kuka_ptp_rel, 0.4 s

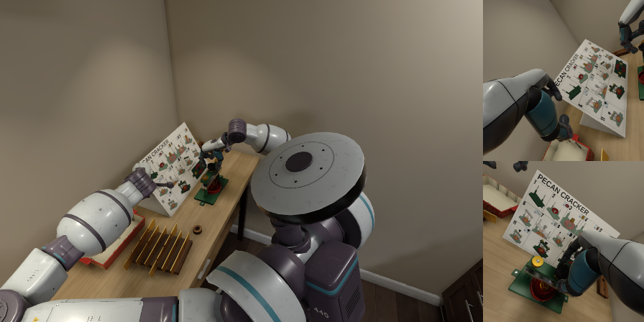R joints 77 59 -42 119 62 -76 26, 692 -250 179, 2 0 -100, 93 38 2, 25, tips 17 27 153, 29 90 154, 9 56 87. L joints 119 52 -92 123 43 -56 59, 730 80 233, 33 -7 -94, -84 43 -32, 23, tips 24 -28 133, 25 -89 136, 9 -54 93. Torso joints 453. Base. Camera -61 405 1011, 51 -59 -63, -73 -68 6

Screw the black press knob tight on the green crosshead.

R: GRIP(0.9)
R: SET_thumb({thumb_x -5.3, thumb_y 16.0, thumb_z 0.6})
R: SET_index({index_x 5.4, index_y -15.6, index_z -0.7})
L: GRIP(22.7)
